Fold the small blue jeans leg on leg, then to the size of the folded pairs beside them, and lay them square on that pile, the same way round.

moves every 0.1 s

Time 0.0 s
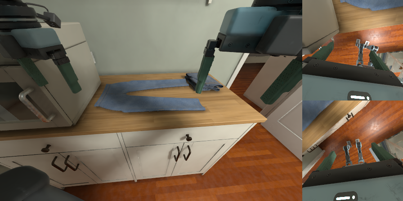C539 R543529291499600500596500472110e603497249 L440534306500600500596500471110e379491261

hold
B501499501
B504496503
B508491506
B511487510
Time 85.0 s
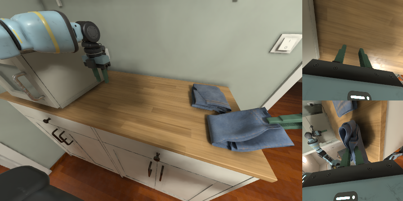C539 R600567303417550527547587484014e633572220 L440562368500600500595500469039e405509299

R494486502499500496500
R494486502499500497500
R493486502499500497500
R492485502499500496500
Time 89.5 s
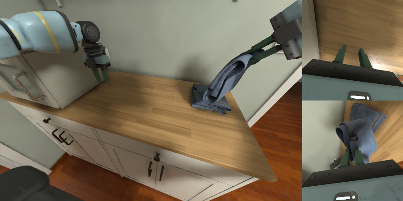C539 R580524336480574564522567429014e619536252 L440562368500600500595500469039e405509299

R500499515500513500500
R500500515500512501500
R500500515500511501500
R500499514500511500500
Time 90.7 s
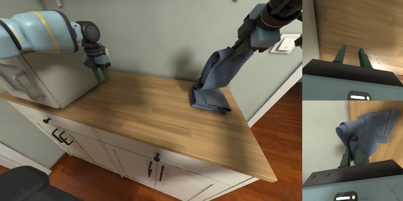C539 R581524354510574566489567426014e606528262 L440562368500600500595500469039e405509299

R501500509501507501500
R502500509501507500500
R501500508500507500500
R501499508500506500500
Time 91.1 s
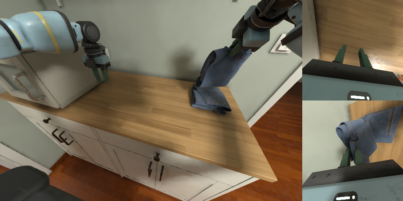C539 R582525357516574565482567428014e602526265 L440562368500600500595500469039e405509299

R501499507501505500500
hold
R501500501500502501500
hold
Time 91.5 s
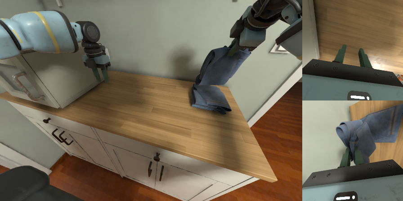C539 R582525359518574565479567429014e600526266 L440562368500600500595500469039e404509299

hold
hold
hold
hold
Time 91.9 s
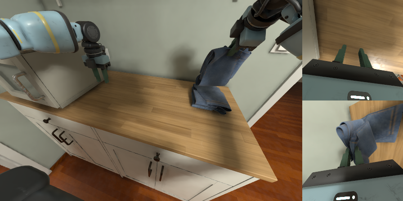C539 R582525359518574565479567429014e600526266 L440562368500600500595500469039e405509299

hold
hold
hold
hold
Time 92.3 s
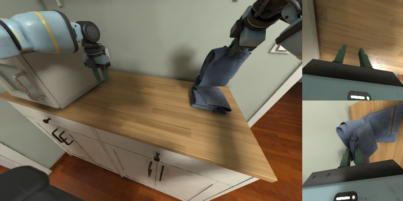C539 R582525359518574565479567429014e600526266 L440562368500600500595500469039e405509299

hold
hold
hold
hold
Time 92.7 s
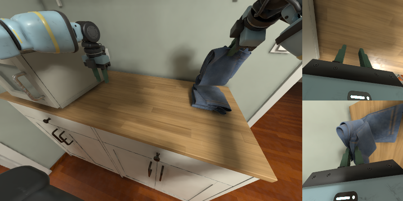C539 R582525359518574565479567429014e600526266 L440562368500600500595500469039e405509299

hold
hold
hold
hold
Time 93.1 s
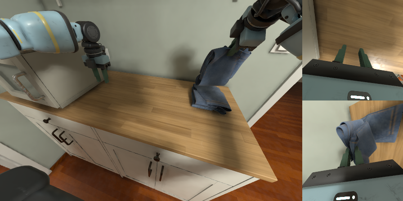C539 R582525359518574565479567429014e600526266 L440562368500600500595500469039e405509299

hold
hold
hold
hold
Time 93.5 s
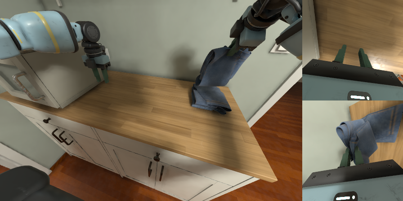C539 R582525359518574565479567429014e600526266 L440562368500600500595500469039e405509299

hold
hold
hold
hold
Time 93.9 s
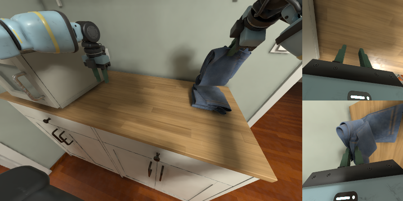C539 R582525359518574565479567429014e600526266 L440562368500600500595500469039e405509299

hold
hold
R500499503
R501499506
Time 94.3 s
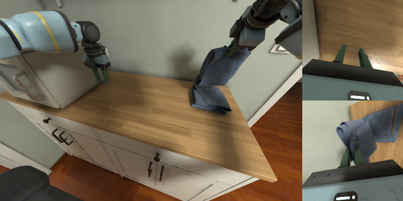C539 R582525360518574564479567429014e599525266 L440562368500600500595500469039e405509299

R501500507501501500500
R501500508
R502500509501501500500
R501499510
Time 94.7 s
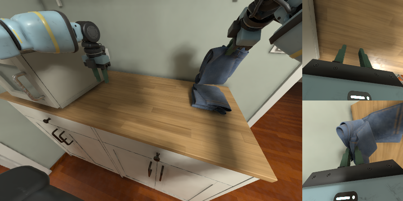C539 R583525364519574565479568430014e597525267 L440562368500600500595500469039e405509299

R501500510502501500500
R502500510
R502501510502501499500
R501500510
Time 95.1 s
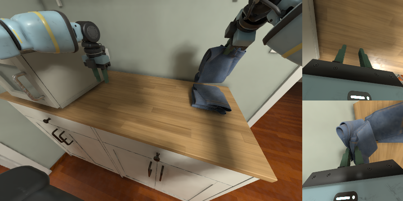C539 R583525368520572566479569431014e594524268 L440562368500600500595500469039e404509299

R502501511
R502501511501501500500
R502502510502501500500
R502503510502501500500
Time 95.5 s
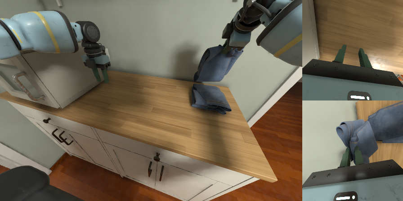C539 R585526373521571567479571432014e590523270 L440562368500600500595500469039e405509299

R502504510502501500500
R502505510502501500500
R503506510502501500500
R502507510502500500500
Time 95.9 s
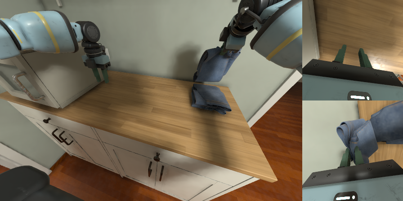C539 R586529377522569569479572434014e587524271 L440562368500600500595500469039e405509299

R501507508502500500500
R501507505
R501506500501500500500
R500506496
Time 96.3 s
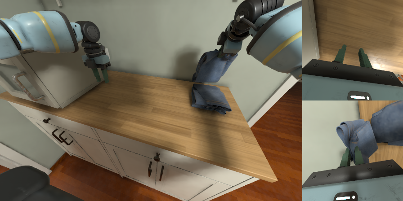C539 R586532378522568570480573435014e587526272 L440562368500600500595500469039e405509299

R499505492501500500500
R497505488501500500500
R497504485501500500500
R497505485501500500500
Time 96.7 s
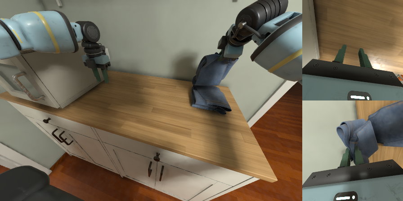C539 R585534373522567571480574436014e594530269 L440562368500600500595500469039e405509299

R497505485
R497506486501499500500
R497507487
R498506488501500500500
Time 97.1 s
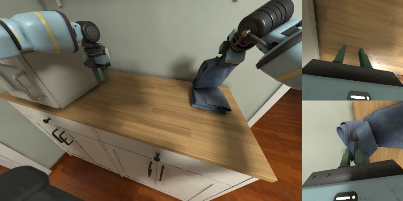C539 R583537367521566572482575436014e601534266 L440562368500600500595500469039e404509299

R498507489502500500500
R498508489
R498508489501500500500
R498507489501500500500
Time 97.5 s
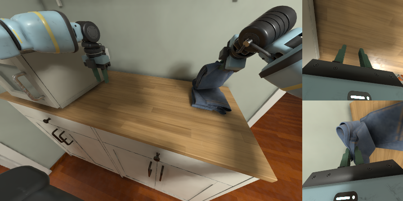C539 R582541363521565573482576438014e606537264 L440562368500600500595500469039e405509299

R498507490502500500500
R498507490
R498507491501500500500
R498506492
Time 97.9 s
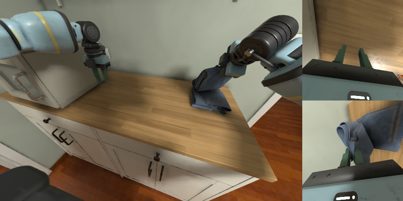C539 R581544359521564574483577439014e610540261 L440562368500600500595500469039e405509299

R499506493501500500500
R499505493
R499503496
hold
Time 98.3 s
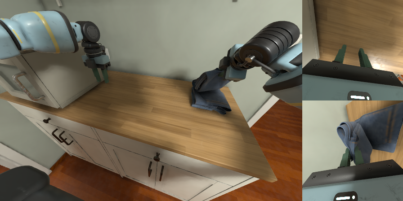C539 R581546356521563575483578439014e612542260 L440562368500600500595500469039e405509299

R500500500
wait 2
R500499500501500500500
R500500500
R500502498
R500504497501500500500
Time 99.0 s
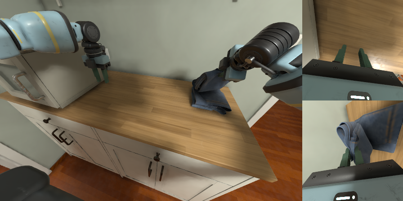C539 R581546356521563575483578440014e612542259 L440562368500600500595500469039e405509299

R500505496502500500500
R499506495502500500500
R499507494502500500500
R499508494502501499500
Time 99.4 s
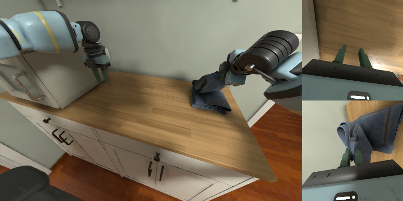C539 R581549354521561577484579441014e614545257 L440562368500600500595500469039e405509299

R500509494503501499500
R499509494503500500500
R499510494503500500500
R499510494
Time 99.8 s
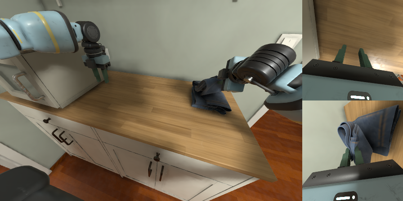C539 R581553351522558579484582445014e616548255 L440562368500600500595500469039e405509299

R499511494503500499500
R499511494503500499500
R500512494503500500500
R500512494503500500500
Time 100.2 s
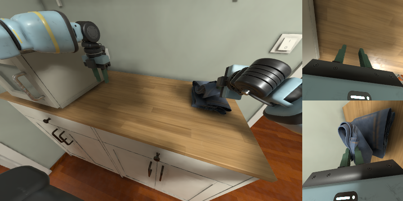C539 R580558349522555581485584447014e619552252 L440562368500600500595500469039e405509299

R499512494503500499500
R499512494504501499500
R499513495504501499500
R500512495503500499500
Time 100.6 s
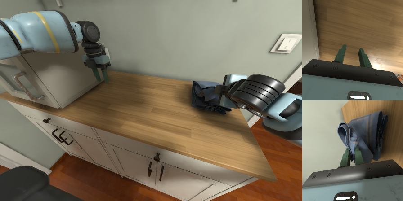C539 R580563346524550583486587452014e620556250 L440562368500600500595500469039e405509299

R500512495503500499500
R499512496503500500500
R498512497503500500500
R499511498503500499500
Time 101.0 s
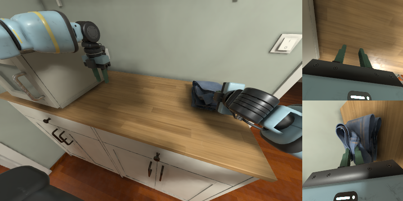C539 R580568344524546585487589456014e622560247 L440562368500600500595500469039e405509299

R500511499
R500510499502500500500
R500510500502500500500
R501510500
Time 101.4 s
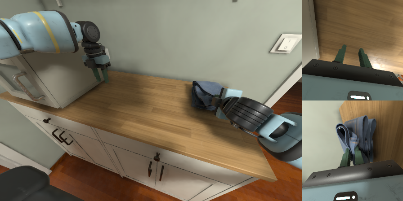C539 R579572343524543587488590459014e622563246 L440562368500600500595500469039e405509299

R501510501501500499500
R501509501
R501508501
hold
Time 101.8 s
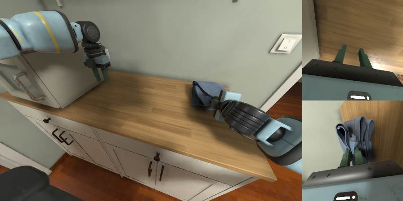C539 R579573343524540588489591461014e622564245 L440562368500600500595500469039e405509299

hold
hold
R501503502497501501500
R501500503
R502497504497501501500
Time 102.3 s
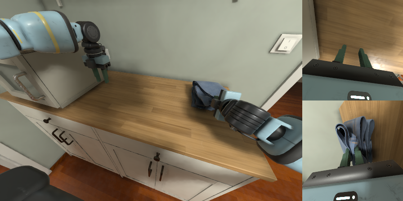C539 R579573343524542587488591460014e622564246 L440562368500600500595500469039e405509299

R502494503496501500500
R502492503496501500500
R501490504497501501500
R500489504497500501500
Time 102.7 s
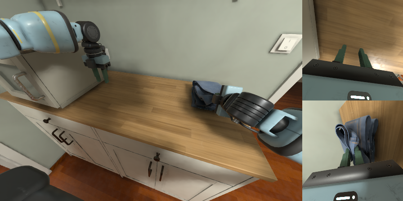C539 R580569344525546585487589455014e621561248 L440562368500600500595500469039e405509299

R500487504497500501500
R501487504497501501500
R501487504497501501500
R501486504497501501500
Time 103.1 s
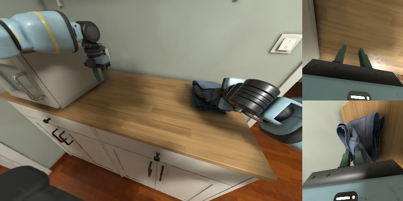C539 R580564346525551582486586451014e620557250 L440562368500600500595500469039e405509299

R501485504497501501500
R501485504498501501500
R501485505498502501500
R501484506498502501500
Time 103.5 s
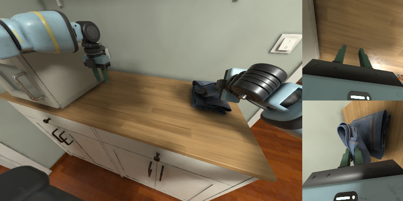C539 R580558348526554580484584448014e618553253 L440562368500600500595500469039e405509299

R501484506498502501500
R502483506498502501500
R501483506497501501500
R501483507497501501500
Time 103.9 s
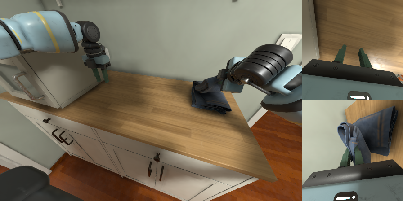C539 R581551351527558577482582445014e615548257 L440562368500600500595500469039e405509299

R501483508498502501500
R501483508498502501500
R501483508498502501500
R501484508497502501500
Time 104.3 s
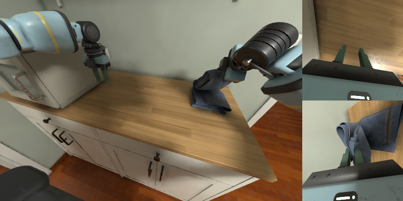C539 R582544354528561574479579443014e611542260 L440562368500600500595500469039e405509299

R502484508497502501500
R502484509498502501500
R502483510499502501500
R502483510
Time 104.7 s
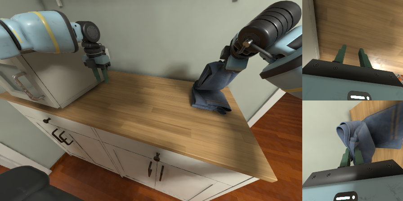C539 R582537358529564571477577441014e606537264 L440562368500600500595500469039e405509299

R502481510500502500500
R502483511499503500500
R502484511499503501500
R502487512
